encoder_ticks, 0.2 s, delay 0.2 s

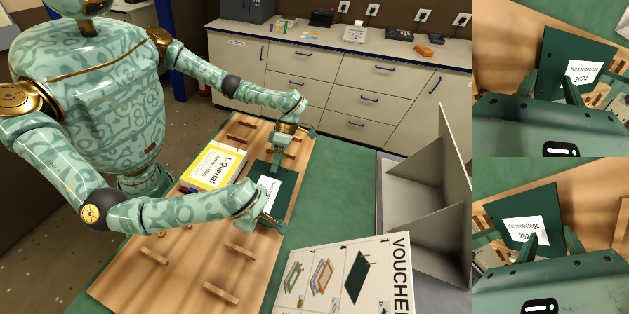R joints 72 16 -47 59 106 -107 64, 624 -93 63, 2 46 -89, 3 -89 -46, 51. L joints 70 16 -43 62 104 -110 67, 621 98 62, 4 -46 -89, 0 -89 46, 51. Torso joints 300. Base. Camera 702 -407 609, -29 63 -72, 90 43 2
2872,2227,1512,2721,3257,831,2771,51,2842,2226,1562,2750,3231,802,2809,51,300,0,0,2048

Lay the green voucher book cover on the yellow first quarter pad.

2862,2307,1492,2935,3333,787,2937,50,2836,2302,1540,2944,3328,745,2968,50,300,0,0,2048
